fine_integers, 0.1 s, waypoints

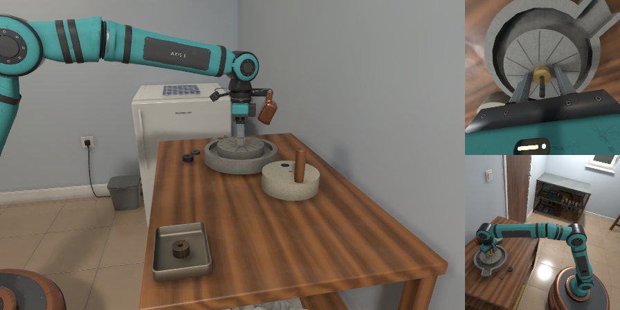R 884 53 874, 0 0 -100, 42 91 0, 48. Camera 537 -803 1185, 32 87 -37, 94 -35 -1
88392,5298,87433,6736,30669,-20,4803

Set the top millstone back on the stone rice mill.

88349,5274,89715,6692,30658,-49,4803
